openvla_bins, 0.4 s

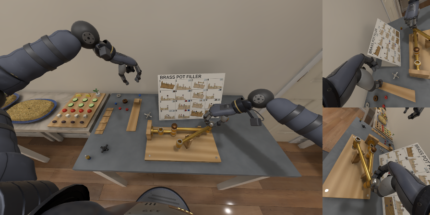R 263 83 556, -1 68 73, -94 -25 23, 19, tips 16 30 124, 23 64 125, 6 65 125, -10 41 65, -21 40 58. L -139 -128 510, 1 68 73, -81 43 -39, 34, tips 15 -22 124, 24 -71 125, 6 -71 126, -10 -41 65, -21 -39 59. Base. Camera 610, 0 -68 -73

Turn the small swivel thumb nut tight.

128 128 128 129 149 149 8 128 127 129 128 128 128 128 127 127 128 128 126 128 128 126 128 128 128 128 128 128 89 128 128 128 128 128 128 128 128 128 128 128 128 128 128 128 128 128 128
